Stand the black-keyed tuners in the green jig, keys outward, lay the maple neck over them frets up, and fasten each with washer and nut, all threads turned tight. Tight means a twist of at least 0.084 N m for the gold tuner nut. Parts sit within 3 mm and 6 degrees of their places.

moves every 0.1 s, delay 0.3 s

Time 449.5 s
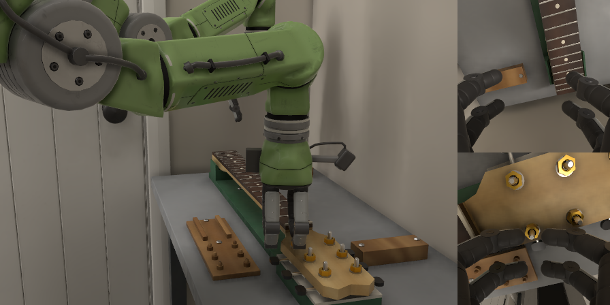C514 R518577425500600500505500400014t519485631i518515630m482515630r482486630e459508375 L514552541500600500400500503066t519541646i518459646m482459646r482541646e459511491

R502501496500479500500
R500502498500487500500
hold
R499500499
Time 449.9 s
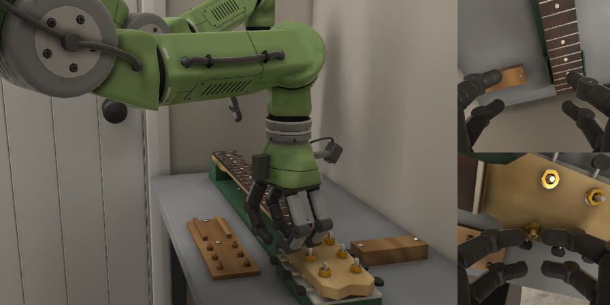C514 R519577423500600500558500419014t519485631i518515630m482515630r482486630e459506375 L514552541500600500400500503066t519541646i518459646m482459646r482541646e459511491

R499499499500500500500
hold
Rt500503500i500498500m500498500r500502500
Rt500505500i500495500m500496500r500504500
Rm500495500r500504500
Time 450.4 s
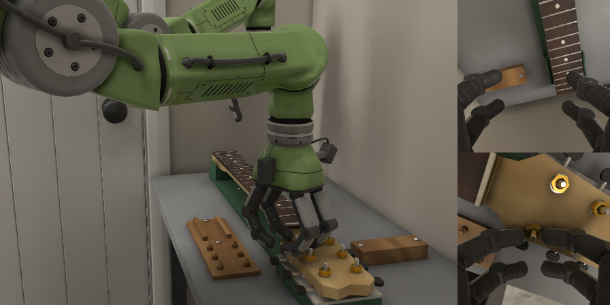C514 R519577422500600499568500426014t519485631i518515630m482515630r482486630e459505375 L514552541500600500400500503066t519541646i518459646m482459646r482541646e459511491

Rt499504500i500495500m500495500r500505500
Rt499499500i500500499m500495500r500505500
Ri500500499m500495500
Rt500499499i500500499m500495500r500505500
